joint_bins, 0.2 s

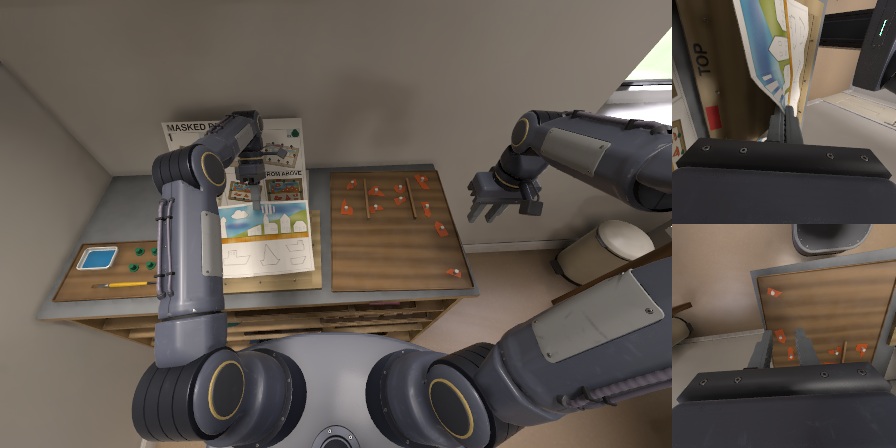R joints -18 11 -32 104 -15 63 -7, 401 -328 272, 0 0 -100, 0 100 0, 30. L joints 2 70 -4 40 -13 110 96, 529 229 147, -64 -5 -76, -76 -5 65, 1. Torso joints 570. Base. Head 0 56. Camera 45 0 771, 56 0 -83, 0 -100 0

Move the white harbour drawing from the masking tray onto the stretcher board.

128 128 128 128 128 128 128 70 131 143 127 113 128 128 125 0 128 128 128 128 128 128
